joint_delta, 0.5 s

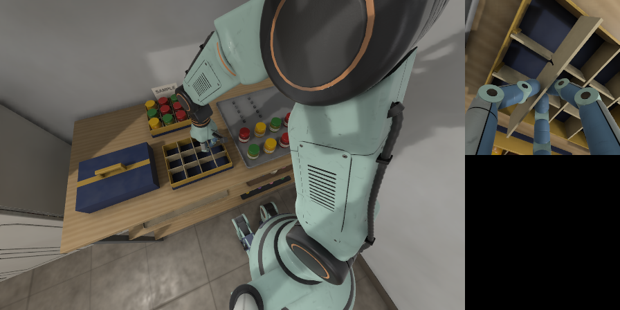R joints -20 14 113 -6 44 -68, 386 147 898, 0 -1 -100, -3 100 -1, 7, tips 0 -12 145, 8 6 147, -11 5 146. Torso joints 203. Base. Camera 36 185 1433, 44 -19 -88, -39 -92 0

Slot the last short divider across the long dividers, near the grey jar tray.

R500495497501510499498t500501499i500499500m501500499
